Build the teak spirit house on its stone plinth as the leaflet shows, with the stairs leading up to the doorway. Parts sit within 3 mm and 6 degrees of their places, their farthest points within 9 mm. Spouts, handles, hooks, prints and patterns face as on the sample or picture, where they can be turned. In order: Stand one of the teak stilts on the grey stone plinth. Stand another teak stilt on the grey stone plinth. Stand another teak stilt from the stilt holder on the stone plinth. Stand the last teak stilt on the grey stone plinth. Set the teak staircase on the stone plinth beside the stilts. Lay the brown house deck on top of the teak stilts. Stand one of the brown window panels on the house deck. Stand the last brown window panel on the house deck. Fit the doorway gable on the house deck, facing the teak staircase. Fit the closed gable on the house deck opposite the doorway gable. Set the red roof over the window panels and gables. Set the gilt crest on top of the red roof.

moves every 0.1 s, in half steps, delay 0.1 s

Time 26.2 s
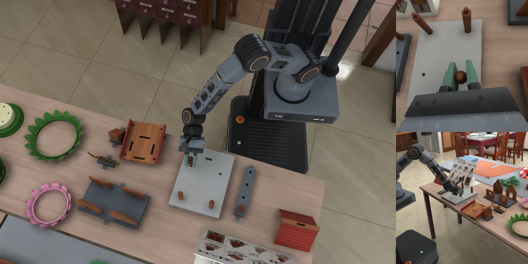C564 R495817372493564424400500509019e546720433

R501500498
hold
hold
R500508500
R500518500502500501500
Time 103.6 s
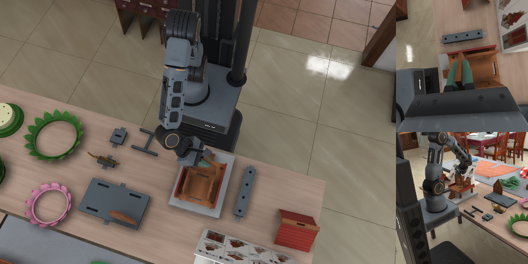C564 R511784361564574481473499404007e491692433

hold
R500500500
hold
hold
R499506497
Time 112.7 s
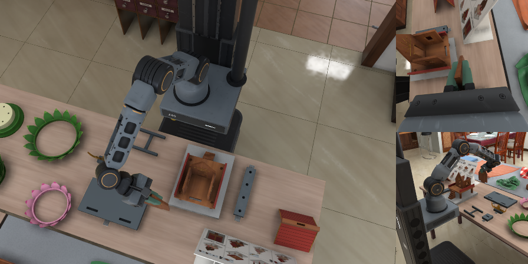C564 R473780328573565477471499404006e470711407

R598488521500498500500
R597494521
R588506520500498500500
R576520518
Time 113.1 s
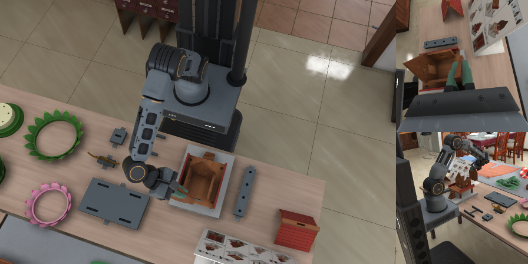C564 R494778333573564478472499404006e480703413

R547530512
R517532506
R501522503
hold
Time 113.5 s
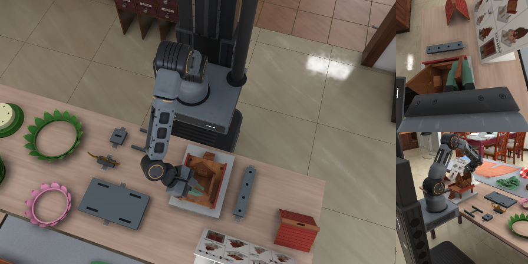C564 R505784336573564478472499404006e484703413

hold
hold
R499508502
R501516504
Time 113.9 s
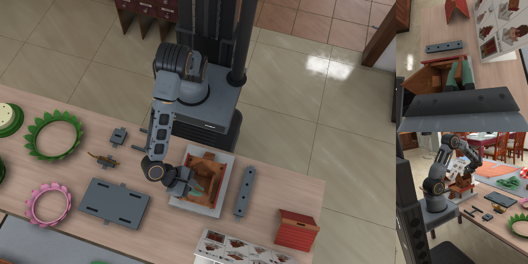C564 R505785336573564478472499404006e484703413

R501520503
R502520501
R500520500
R499520502
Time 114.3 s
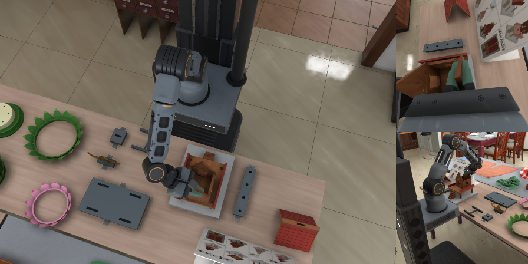C564 R505788337573564478472499404006e484704411

hold
hold
hold
R503524499
R504530499
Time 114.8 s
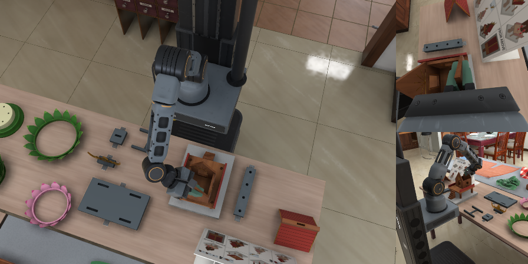C564 R505789337574564478472499404006e483704411

R505528498
R504522499502500501517
R502512501
R499502502
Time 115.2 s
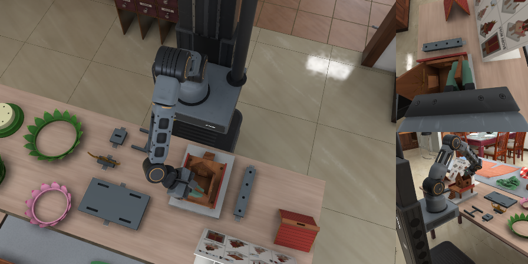C564 R505790337573564478472499404007e483705410

R498494499
hold
hold
hold
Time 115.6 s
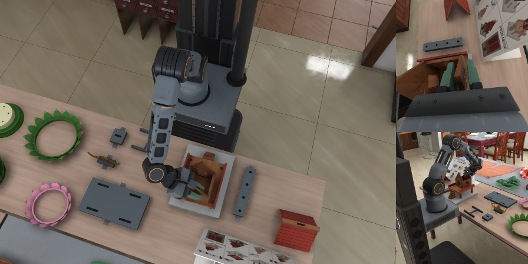C564 R505790337573564478472499404023e483705411

hold
hold
R497482501
R493462502
R488444504
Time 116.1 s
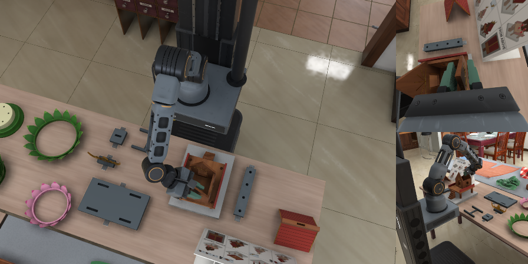C564 R504786337573564478472499404023e484703412

R488436504500500500513
R496432501
R510438497502498501500
R544458488501498503500
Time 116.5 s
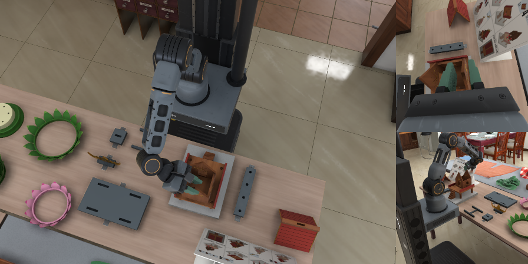C564 R503773338573565479473500404036e485699419

R580478477
R598498473
R601508471501500503500
R596516472
